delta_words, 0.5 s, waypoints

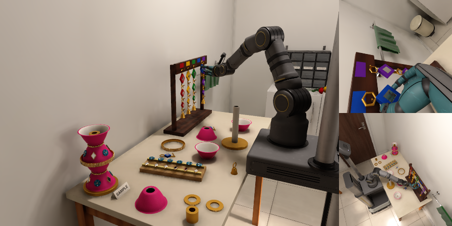R 190 227 1494, -76 -17 62, 39 65 65, 21, tips 13 14 104, 12 58 106, 6 37 55. Base. Camera 537, -1 31 95, 100 3 0

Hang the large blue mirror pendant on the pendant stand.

R left 14 down 16 away 9 tipaway 1 cw 1 close 15t501506499i501494499m500500499 B500500500
